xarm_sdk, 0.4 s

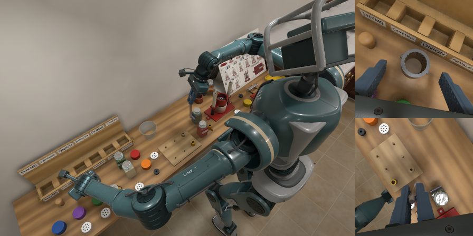R 401 118 245, 13 32 -94, 92 -38 0, 10. L 450 695 88, 58 17 -79, 27 -96 0, 84. Base. Camera -95 575 905, 52 -39 -76, -64 -77 -4
right.set_servo_cartesian([401.0, 117.7, 245.4, -179.8, -20.0, 67.4])
right.set_gripper_position(75)
left.set_servo_cartesian([450.5, 694.8, 87.8, -179.6, -37.5, 15.5])
left.set_gripper_position(646)
base.move(0.0, 0.0, 0.0)

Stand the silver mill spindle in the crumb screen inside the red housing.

right.set_servo_cartesian([397.7, 48.6, 326.6, -179.2, -19.9, 65.4])
right.set_gripper_position(52)
left.set_servo_cartesian([450.4, 694.7, 88.0, -179.6, -37.5, 15.5])
base.move(0.0, -0.1, 0.0)
